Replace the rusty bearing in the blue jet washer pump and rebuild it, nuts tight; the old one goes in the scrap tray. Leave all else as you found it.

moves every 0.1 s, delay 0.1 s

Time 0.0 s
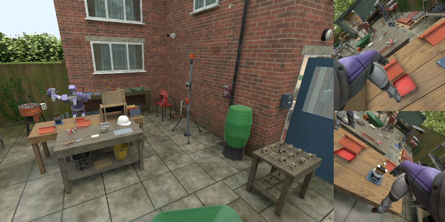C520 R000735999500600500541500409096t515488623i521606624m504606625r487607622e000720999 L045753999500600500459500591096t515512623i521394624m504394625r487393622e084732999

hold
B501498500
B503494500
B505489500
B507483500
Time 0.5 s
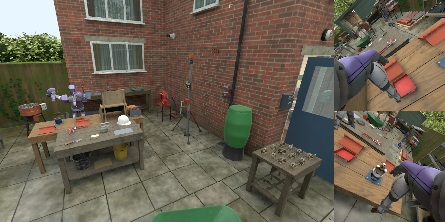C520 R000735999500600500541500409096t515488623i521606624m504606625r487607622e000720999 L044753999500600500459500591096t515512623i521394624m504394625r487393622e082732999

B510478500
B512473500
B514469500
B515467500
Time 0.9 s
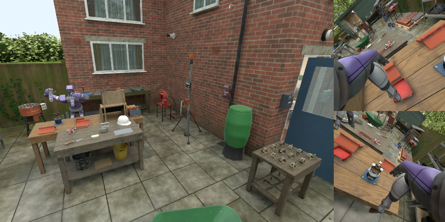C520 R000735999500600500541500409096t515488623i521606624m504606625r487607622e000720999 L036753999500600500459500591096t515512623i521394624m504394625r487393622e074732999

B516464500
B516464500
B516464500
B515465500
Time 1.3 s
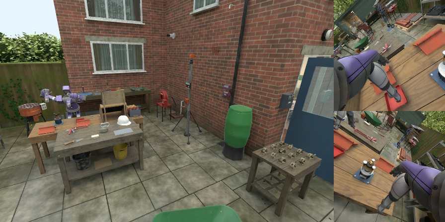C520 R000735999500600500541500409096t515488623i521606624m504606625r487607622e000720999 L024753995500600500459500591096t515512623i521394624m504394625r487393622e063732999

B514467500
B513470500
B512473500
B510478500
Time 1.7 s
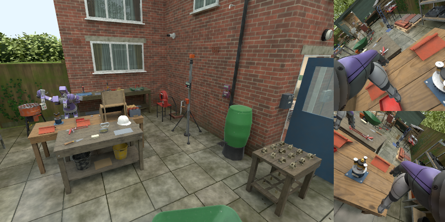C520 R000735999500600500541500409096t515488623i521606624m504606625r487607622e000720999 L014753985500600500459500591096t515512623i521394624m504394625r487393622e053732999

B508483500
B506488500
B503494500
hold
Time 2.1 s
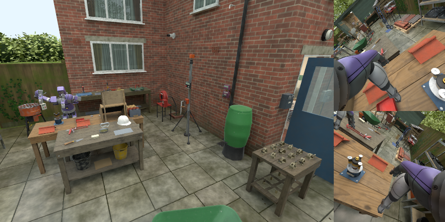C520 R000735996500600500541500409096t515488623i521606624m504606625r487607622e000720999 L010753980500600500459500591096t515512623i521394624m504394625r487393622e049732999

hold
hold
hold
hold
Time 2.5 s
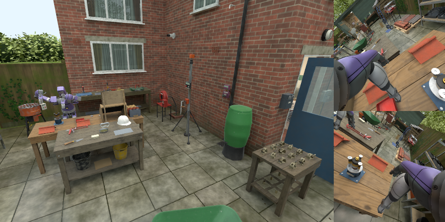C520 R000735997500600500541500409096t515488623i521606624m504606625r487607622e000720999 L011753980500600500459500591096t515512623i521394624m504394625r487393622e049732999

hold
Ri501500500r500489501
Ri502500500m501500500r500458494
Ri502500500m502500500r502437467
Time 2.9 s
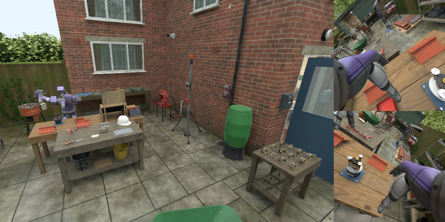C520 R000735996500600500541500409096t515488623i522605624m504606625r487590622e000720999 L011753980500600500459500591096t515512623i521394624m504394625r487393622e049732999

Rm502500500r503449447
Rr502478457
Rr501496479
Rr500499493
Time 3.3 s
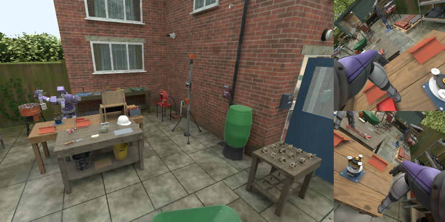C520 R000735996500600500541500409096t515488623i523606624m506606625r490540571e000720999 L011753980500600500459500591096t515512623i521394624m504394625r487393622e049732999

Rr500500495
Lm500502500
Li498500500m500519499r500511501
Li496500500m500544485r500542494
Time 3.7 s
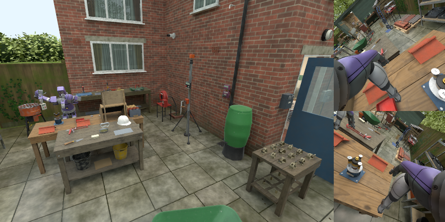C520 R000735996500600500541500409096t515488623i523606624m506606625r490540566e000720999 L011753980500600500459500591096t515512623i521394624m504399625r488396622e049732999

Li495500500m501555462r502563467
Lm502541456r503551448
Li498500500m502518469r503524456
Lm501504487r501504478
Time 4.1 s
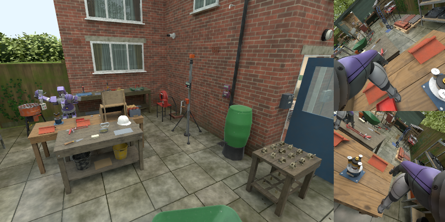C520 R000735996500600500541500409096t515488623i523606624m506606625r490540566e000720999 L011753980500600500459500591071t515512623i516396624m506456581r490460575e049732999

Lm500501494r500500492
Lm500500495r500499496
Lr500499497
R502500500501501498500
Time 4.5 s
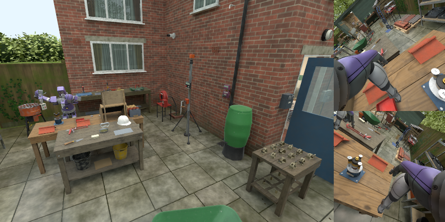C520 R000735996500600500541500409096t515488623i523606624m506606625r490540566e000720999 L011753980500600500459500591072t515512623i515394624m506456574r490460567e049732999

R505501500501502495500
R508501500502503492500
R510501500504504489500e498504499
R513501500505506486500e498504500
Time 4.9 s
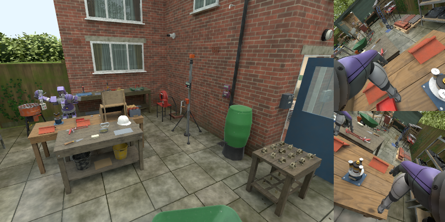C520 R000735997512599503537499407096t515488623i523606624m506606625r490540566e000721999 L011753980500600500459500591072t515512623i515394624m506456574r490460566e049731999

R516500500506507483500e498507498
R519499500508508480500e497509497
R521497500511510476500e497510496
R523494500513510474500e497510496
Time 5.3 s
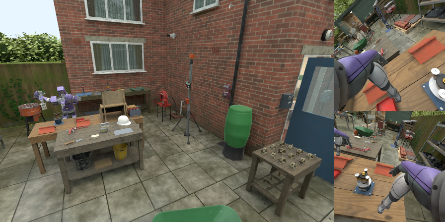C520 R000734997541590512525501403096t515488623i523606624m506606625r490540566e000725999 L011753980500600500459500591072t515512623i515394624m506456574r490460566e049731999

R524492500515511472500
R525489499518512470500
R524486499522512468500
R524483498526512466500
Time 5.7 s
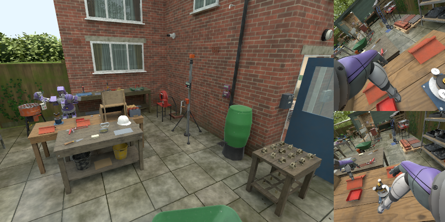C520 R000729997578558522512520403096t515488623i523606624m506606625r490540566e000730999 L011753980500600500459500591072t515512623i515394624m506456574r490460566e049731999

R522480496529512466500e497515492
R519478494532512464500e499517489
R516477492536510464500e499515490
R513477490540509463500e500514490
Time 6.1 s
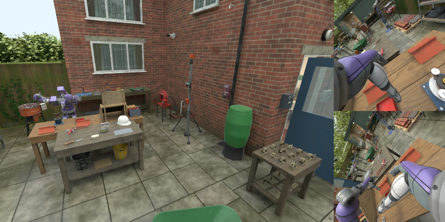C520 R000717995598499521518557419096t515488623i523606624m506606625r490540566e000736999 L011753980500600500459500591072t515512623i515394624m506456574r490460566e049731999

R510478487542508464500e501515488
R507480485545506464500e502515487
R505484482548503464500e502515487
R503488479551501463500e503513487
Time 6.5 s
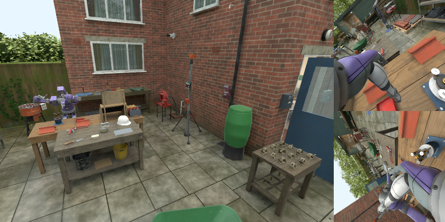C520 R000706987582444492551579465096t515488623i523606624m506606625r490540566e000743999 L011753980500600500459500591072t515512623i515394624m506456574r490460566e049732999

R502493477552499465500e503513486
R502499477552497466500e505511485
R504504477552496466500e506509485
R505510477554495466500e506508484
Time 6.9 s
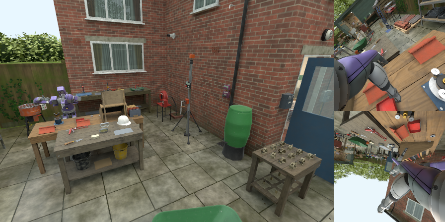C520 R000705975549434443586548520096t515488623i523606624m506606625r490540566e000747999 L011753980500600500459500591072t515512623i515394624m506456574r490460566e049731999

R507515478553494467500
R509518481550493469500
R510521484549493470500
R512523486549493469500e509503486 Le499500500
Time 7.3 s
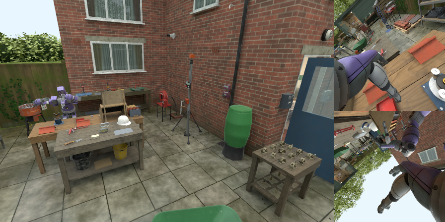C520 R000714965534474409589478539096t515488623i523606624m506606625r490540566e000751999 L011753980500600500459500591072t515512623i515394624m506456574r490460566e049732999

R513525489546494471500e509501486 Le499500500
R514525491544495472500e509502486
R514528493543497473500e509501487 Le499500500
R513526495540498475500e508500488
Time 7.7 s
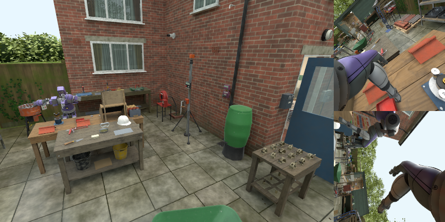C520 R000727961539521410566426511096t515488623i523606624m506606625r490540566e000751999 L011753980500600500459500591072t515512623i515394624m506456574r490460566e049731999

R512525497537499477500e509499488
R511525498534501479500e508499489
R510523500531502480500e508497490
R509522500529503482500e507498491
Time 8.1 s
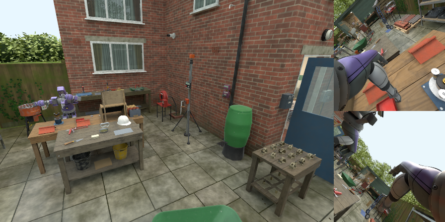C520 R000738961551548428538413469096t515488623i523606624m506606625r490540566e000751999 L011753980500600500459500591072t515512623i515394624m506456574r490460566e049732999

R507520500526504484500e508497491
R506519501522505486500e507497492
R505516501519505488500e506498493
R503514501517504490500e504497495
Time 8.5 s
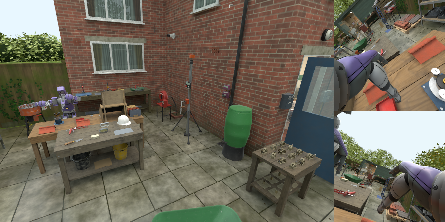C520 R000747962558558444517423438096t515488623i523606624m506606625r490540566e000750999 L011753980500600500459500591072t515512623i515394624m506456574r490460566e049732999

R502512501514504492500e504497496
R502509501511504493500e503498496
R501508500508503495500e503498497
R501505500505502497500
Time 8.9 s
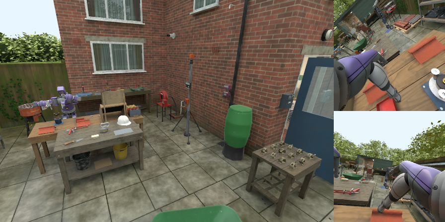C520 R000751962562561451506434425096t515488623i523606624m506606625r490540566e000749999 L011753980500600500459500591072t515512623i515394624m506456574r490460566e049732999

R500502500503501498500
hold
hold
R500500500 L501500501
L506498505
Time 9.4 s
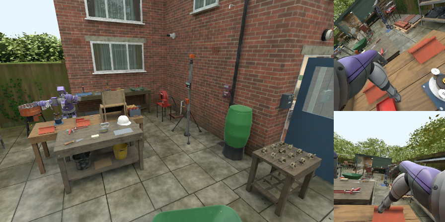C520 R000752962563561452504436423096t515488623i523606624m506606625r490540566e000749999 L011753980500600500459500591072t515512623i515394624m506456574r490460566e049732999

R501501501500503501500t500503501i500494501m500497500 L512496511
R507505503504513505500t500508501i500489501m500492500 L521497520
R513509504508525509500t500512501i501486501m500488500e551484462 L528499527e515503513
R517512506512534512500t500512500i501488500m500488500e576469455 L534501530e527507530
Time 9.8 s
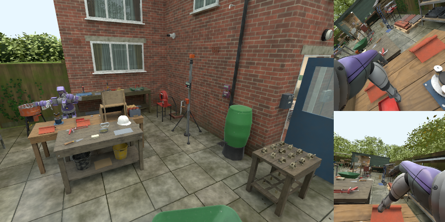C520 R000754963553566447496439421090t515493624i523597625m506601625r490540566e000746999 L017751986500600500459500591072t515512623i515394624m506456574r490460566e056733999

R517513506514539512500t500511500i500489500m500488500e592466461 L535502531e528504537
R516512507514537510500t500512500i500489500m500488500e588463477 L531501530
R513511506514532507500t500514500i500488500m500488500e572450497 L525500525
R510508503513529505500t500512500i500488500m500488500e559446510 L522500522
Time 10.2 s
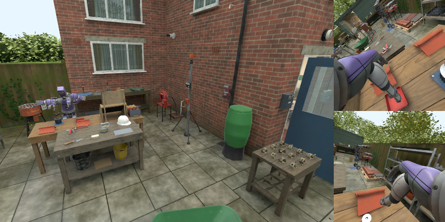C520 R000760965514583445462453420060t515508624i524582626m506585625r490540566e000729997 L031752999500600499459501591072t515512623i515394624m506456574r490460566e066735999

R510508502514532502500t500511500i500495500m500488500e558455516 L525501524
R512512502517538499500t500508500i500494500m500495500e564466519 L532501529
R514514503519542496500t500502500i500497500m500495500e560481518 L535501532
R513514503519544493500t500503500e556494516 L535501533
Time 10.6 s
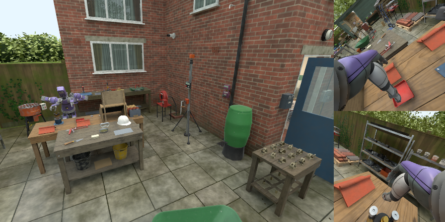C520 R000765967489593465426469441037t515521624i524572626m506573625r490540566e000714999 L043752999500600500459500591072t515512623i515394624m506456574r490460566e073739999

R511515503517543489500t500506499i499496499m500495499r500500499e546504512 L529501527
R510516502515544486500t500501500i500499500m500499500r501500500e537509510 L522501520
R509516502511537487500t500501500r501500500e526513504 L512500512
R507516502507526490500t500499500r500500501e511515498 L505499505
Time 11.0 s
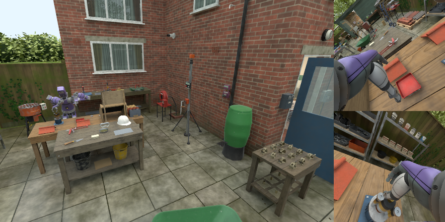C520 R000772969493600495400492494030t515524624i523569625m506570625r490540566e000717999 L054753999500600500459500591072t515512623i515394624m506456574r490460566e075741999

R503514501504515494500i500501500e503513495
R500507500501506497500r499500500e500505496
Re499499499
hold
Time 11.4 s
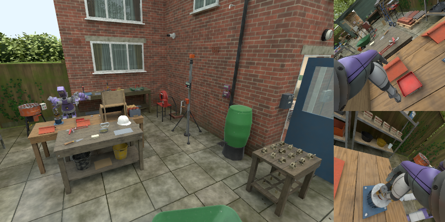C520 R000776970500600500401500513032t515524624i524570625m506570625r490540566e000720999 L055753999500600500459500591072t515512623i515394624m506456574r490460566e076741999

R500500500
hold
hold
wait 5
R500507500
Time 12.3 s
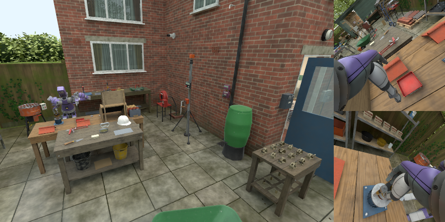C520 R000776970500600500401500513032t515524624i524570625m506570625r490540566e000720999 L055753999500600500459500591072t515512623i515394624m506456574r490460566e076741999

R499514499
R499517499
R500515500t500502500i500497500m500497500
R500509501t500507500i500495500m500495500
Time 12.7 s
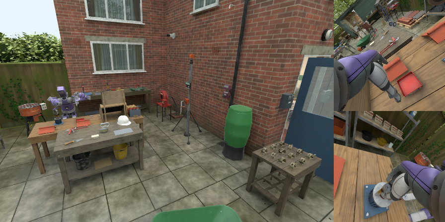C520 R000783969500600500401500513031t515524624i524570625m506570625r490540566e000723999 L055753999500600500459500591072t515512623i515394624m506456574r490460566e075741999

R500503500500496500500t500509500i500495500m500495500
R500500500500477500500t500503500i500495500m500495500
R499500500500456500500t500497500i500495500m500495500
R499500500500445500500t500503499i500498499m500499499e465482496
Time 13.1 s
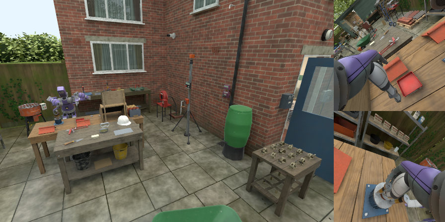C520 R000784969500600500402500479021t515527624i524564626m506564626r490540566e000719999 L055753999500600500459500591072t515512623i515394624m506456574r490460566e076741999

R500499500500444500500t500511497i499497498m500498498r500500498e459492491
R501499500500444500500t501518495i499494497m500495497r500500497
R500500500500444500500i499493498m500493497e450502490
R499499501500445500500r500500497e445516487
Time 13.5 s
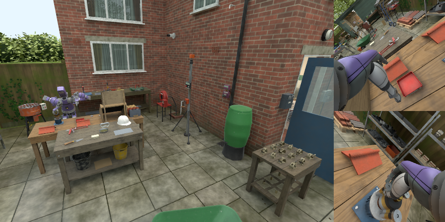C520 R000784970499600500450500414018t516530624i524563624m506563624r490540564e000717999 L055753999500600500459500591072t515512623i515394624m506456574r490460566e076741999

R499499500501444500500r500500497
R500499499501445499500t499514496
R500499500500444499500i499493498r500501497e449516501
R499500500500447499500
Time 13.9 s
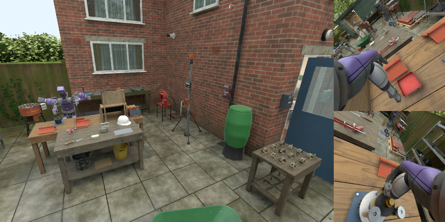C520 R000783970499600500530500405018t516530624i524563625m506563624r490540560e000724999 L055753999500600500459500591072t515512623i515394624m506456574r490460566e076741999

R500500500500448500500
R500499499500451500500r500501497e474515503
R500499499501453499500
R500499499501454499500
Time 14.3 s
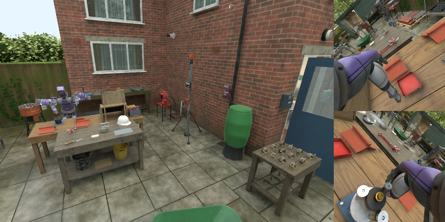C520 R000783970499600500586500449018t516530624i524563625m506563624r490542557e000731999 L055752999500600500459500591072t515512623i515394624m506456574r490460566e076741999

R500499499500454500500r500501499e503534491
R501499500499453500500e515541487 Le500500500
R500500500500450500500
R500500500501445500500t499512497i499495499m500495499
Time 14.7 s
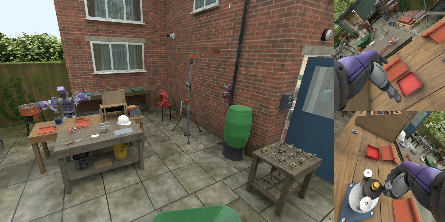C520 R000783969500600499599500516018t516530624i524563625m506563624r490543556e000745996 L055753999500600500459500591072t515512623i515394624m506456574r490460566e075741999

R501500500501443501500t499504499i500498500m500498500
R501500500500447500500t500499500i500500499m500500499
R501500501500484500500t500499500i500501500m500501500e517500498
R500500501500529502500t499498500i500502500m500502500
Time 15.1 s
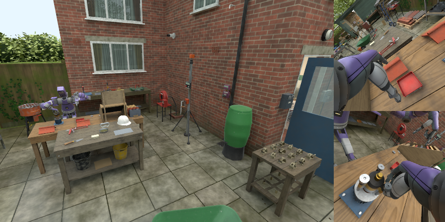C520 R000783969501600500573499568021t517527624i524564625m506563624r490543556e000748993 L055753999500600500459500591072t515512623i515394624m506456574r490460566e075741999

R498500501500551502500t499499499i500503500m500503500e452493508
R499500501500556500500t500498500m500503500
R500500501500554499500
R501500501500549499500t500499500r500499502e478484509
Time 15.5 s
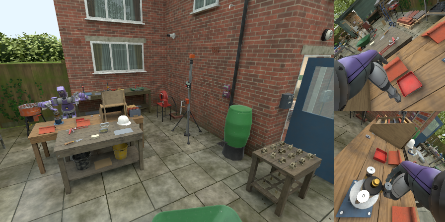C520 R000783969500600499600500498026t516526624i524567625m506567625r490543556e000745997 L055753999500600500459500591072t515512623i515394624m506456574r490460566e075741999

R501500501501547500500t499499500i500501500m500501500r500499505
R500500501501546500500m500502500r500497506
R500500500500548500500i500502500r500498506
R500500500500551500500r500499505
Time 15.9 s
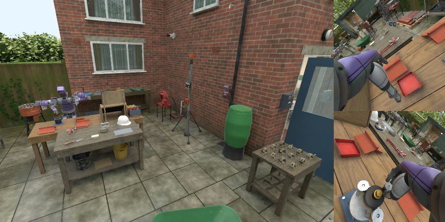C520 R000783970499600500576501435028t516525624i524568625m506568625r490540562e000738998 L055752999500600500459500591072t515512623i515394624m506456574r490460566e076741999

R501500499500555500500
R501501500500557500500i500500501m500500501
R501501501499557500500
R501500500499557501500e552491496
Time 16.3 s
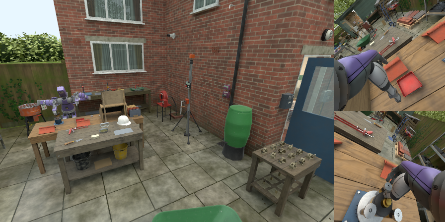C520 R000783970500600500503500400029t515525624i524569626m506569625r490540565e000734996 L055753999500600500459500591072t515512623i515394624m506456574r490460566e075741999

R500501500500556501500e554484502
R500501501501557501500r500500501e555473510
R500500501501557501500e555470516
R500498500500556501500e550481516 L500500500
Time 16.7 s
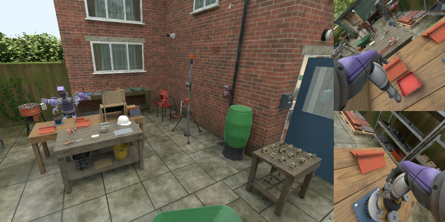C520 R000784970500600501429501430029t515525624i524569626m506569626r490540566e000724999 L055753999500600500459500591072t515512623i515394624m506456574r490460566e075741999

R500499500500557501500t500503500i500495500m500496500
R500500500500557500500t500504500i500494500m500494500e540509508
R500501500500551500500t500504500i500494499e534507509
R501499500499529500500t500504500i500496499m500495499
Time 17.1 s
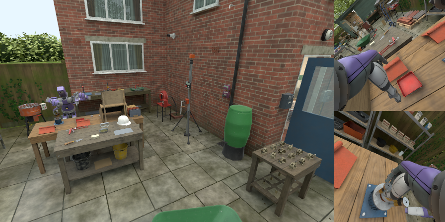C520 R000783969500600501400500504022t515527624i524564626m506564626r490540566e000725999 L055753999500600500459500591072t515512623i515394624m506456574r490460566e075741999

R500500500500510500500t501504499i499497499m500498499
Rt501510497i498494498m500494497r500500497
Rt502516495i498492497m500492496
R500500500500494500500t502516495i499492498
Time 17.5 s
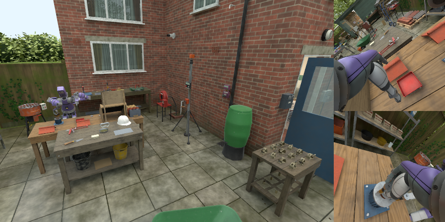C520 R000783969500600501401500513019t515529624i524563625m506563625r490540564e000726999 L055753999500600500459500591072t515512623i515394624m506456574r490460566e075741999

R500499500500474500500t502516495i499491498r500500497
R500499500500455500500e477478501
R500499500500445500500r500500497
R500499500500444500500r500501497
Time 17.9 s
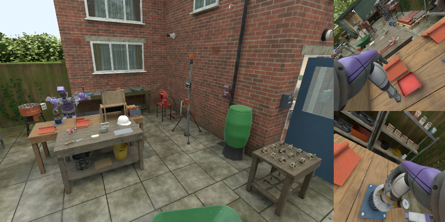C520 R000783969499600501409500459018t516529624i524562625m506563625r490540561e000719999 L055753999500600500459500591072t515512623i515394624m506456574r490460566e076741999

R500500500500443500500
R500500501500443500500t500516495r500501497e450501491
R500500501501444500500e445512489
R500500500501445499500
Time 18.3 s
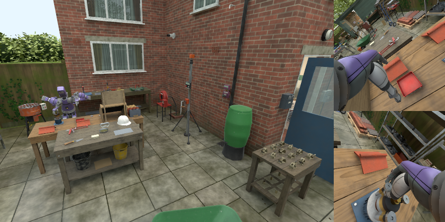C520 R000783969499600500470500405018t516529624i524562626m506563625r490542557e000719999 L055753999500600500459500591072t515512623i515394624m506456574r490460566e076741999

R500499500500444499500r500501499
R500499500500445500500
R499500500500447500500e457517503
R499500500501448500500
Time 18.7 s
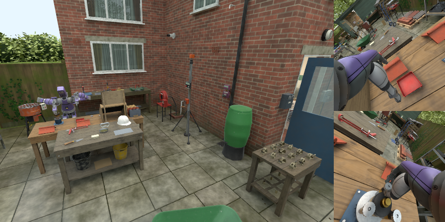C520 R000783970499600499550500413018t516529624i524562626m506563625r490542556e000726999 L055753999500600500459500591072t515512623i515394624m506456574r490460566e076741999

R500499500501452500500
R500500500500455499500e486515500
R500500500500456499500e495520496
R500499500500456500500e505533490
